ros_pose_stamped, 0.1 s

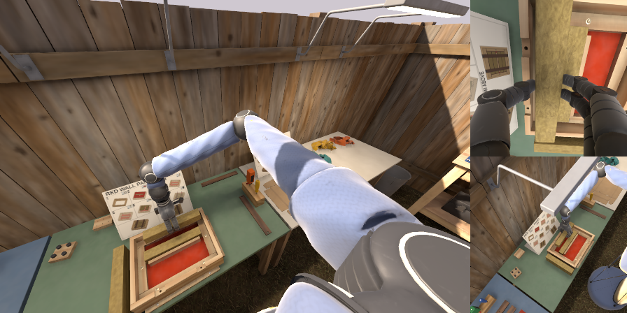R 693 35 146, 1 0 -100, -100 -1 -1, 43, tips 0 -33 176, 15 32 178, -15 32 178. Base. Camera 136 -44 931, 71 -38 -60, -47 -88 0
pose: {position: {x: 0.6933, y: 0.0345, z: 0.1456}, orientation: {x: -0.712, y: 0.702, z: -0.001, w: 0.003}}
gripper: {position: 0.0426}
thumb: {thumb_x: 0.0000, thumb_y: -0.0333, thumb_z: 0.1761}
index: {index_x: 0.0152, index_y: 0.0319, index_z: 0.1778}
middle: {middle_x: -0.0152, middle_y: 0.0319, middle_z: 0.1778}
base: {forward: 0.0000, left: 0.0000, turn_left: 0.000}

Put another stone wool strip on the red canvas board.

pose: {position: {x: 0.6834, y: 0.0566, z: 0.1357}, orientation: {x: -0.712, y: 0.702, z: 0.001, w: 0.003}}
gripper: {position: 0.0277}
thumb: {thumb_x: 0.0000, thumb_y: -0.0221, thumb_z: 0.1732}
index: {index_x: 0.0152, index_y: 0.0233, index_z: 0.1760}
middle: {middle_x: -0.0152, middle_y: 0.0233, middle_z: 0.1760}
base: {forward: 0.0001, left: 0.0001, turn_left: 0.000}
